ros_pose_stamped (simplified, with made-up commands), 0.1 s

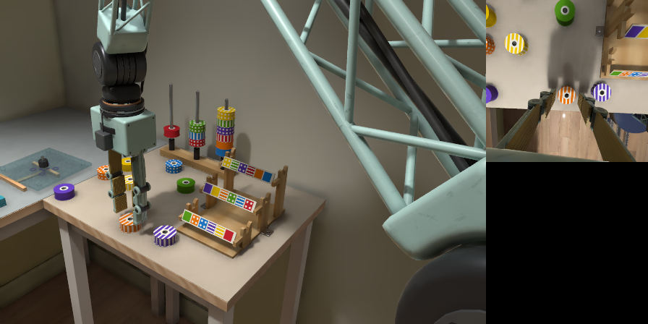R 748 -292 56, 0 0 -100, -100 8 0, 61. Base. Camera 100 252 596, 48 -76 -44, -83 -56 7
pose: {position: {x: 0.7481, y: -0.2923, z: 0.0556}, orientation: {x: 0.679, y: -0.734, z: 0.000, w: 0.001}}
gripper: {position: 0.0607}
base: {forward: 0.0000, left: 0.0000, turn_left: 0.000}

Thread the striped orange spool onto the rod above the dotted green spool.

pose: {position: {x: 0.7481, y: -0.2924, z: 0.0511}, orientation: {x: 0.679, y: -0.734, z: 0.000, w: 0.001}}
base: {forward: 0.0000, left: -0.0001, turn_left: 0.000}
